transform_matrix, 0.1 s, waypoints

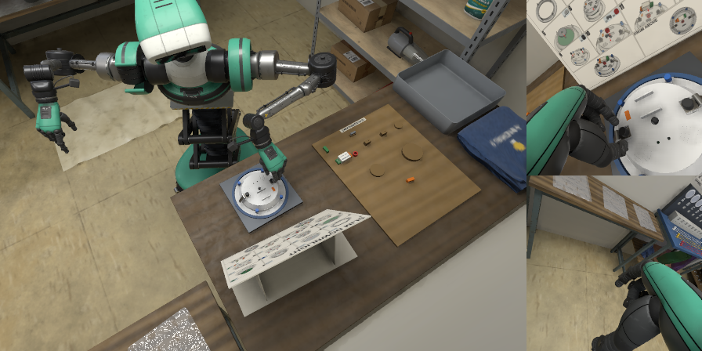R 398 -382 1013, 0 0 -100, 100 1 0, 55, tips 15 -1 125, 15 94 125, 6 43 74, -10 40 66, -22 39 60. L 489 304 882, 0 0 -100, -79 -62 0, 12, tips 15 -28 125, 16 -66 125, 7 -43 74, -10 -40 66, -22 -39 60. Base. Camera 1056 301 1870, -50 -2 -87, 1 100 -3
right matrix: -0.007 1.000 0.001 0.398 1.000 0.007 0.000 -0.382 0.000 0.001 -1.000 1.013; gripper: 0.055; thumb: 0.015 -0.001 0.125; index: 0.015 0.094 0.125; middle: 0.006 0.043 0.074; ring: -0.010 0.040 0.066; little: -0.022 0.039 0.060
left matrix: 0.618 -0.786 0.002 0.489 -0.786 -0.618 -0.003 0.304 0.004 0.000 -1.000 0.882; gripper: 0.012; thumb: 0.015 -0.028 0.125; index: 0.016 -0.066 0.125; middle: 0.007 -0.043 0.074; ring: -0.010 -0.040 0.066; little: -0.022 -0.039 0.060
base: 0.000 0.000 0.000

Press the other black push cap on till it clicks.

right matrix: 0.000 1.000 -0.006 0.398 1.000 0.000 0.013 -0.382 0.013 -0.006 -1.000 1.014; gripper: 0.054; index: 0.015 0.094 0.126; middle: 0.006 0.043 0.075; ring: -0.010 0.040 0.067; little: -0.021 0.039 0.060
left matrix: 0.619 -0.785 0.000 0.477 -0.785 -0.619 0.001 0.297 -0.001 -0.001 -1.000 0.878; gripper: 0.013; index: 0.015 -0.066 0.126; little: -0.021 -0.040 0.059
